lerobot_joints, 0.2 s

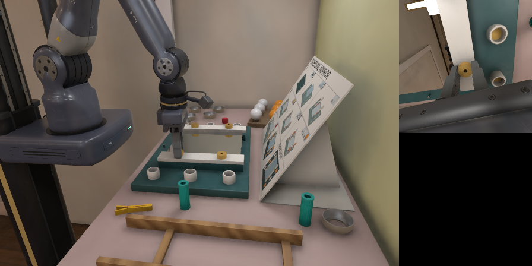R joints 7 36 118 0 27 167, 371 -36 68, 0 0 -100, 11 -99 0, 23. Torso joints 535. Base. Camera 557 -659 375, -19 91 -37, 98 18 -5
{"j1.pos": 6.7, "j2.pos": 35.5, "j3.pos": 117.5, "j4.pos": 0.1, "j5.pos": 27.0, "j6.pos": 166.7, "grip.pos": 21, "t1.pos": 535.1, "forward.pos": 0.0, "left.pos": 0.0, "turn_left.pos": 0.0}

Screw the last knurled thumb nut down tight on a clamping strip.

{"j1.pos": 6.8, "j2.pos": 35.6, "j3.pos": 117.5, "j4.pos": 0.0, "j5.pos": 27.0, "j6.pos": 169.0, "grip.pos": 0, "t1.pos": 535.0, "forward.pos": 0.0, "left.pos": 0.0, "turn_left.pos": 0.0}
